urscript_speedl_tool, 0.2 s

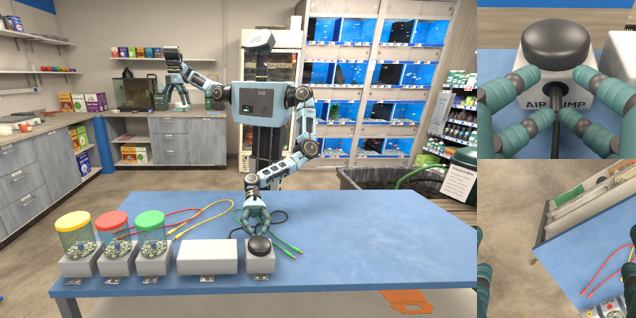R -316 129 1160, 0 100 0, 88 0 -47, 112, tips 19 -66 131, 19 66 131, -19 66 131, -19 -66 131. L 67 490 603, 3 35 -94, -100 0 -3, 24, tips 19 20 131, 19 -20 131, -19 -9 126, -19 9 126. Base. Camera 1411, 0 35 94, 100 -1 0

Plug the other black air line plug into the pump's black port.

speedl(in_tool([-0.012, 0.003, 0.002, 0.01, 0.01, 0.00]), a=5) # right
rq_move(0) # right
set_thumb([0.000, 0.000, 0.000]) # right
set_index([0.000, 0.000, 0.000]) # right
set_middle([0.000, 0.000, 0.000]) # right
set_ring([0.000, 0.000, 0.000]) # right
speedl(in_tool([-0.014, 0.001, -0.035, 0.00, -0.02, 0.00]), a=5) # left
rq_move(201) # left
set_thumb([0.000, 0.000, 0.000]) # left
set_index([0.000, 0.000, 0.000]) # left
set_middle([0.000, 0.000, 0.000]) # left
set_ring([0.000, 0.000, 0.000]) # left
set_base([0.004, 0.002, 0.00])
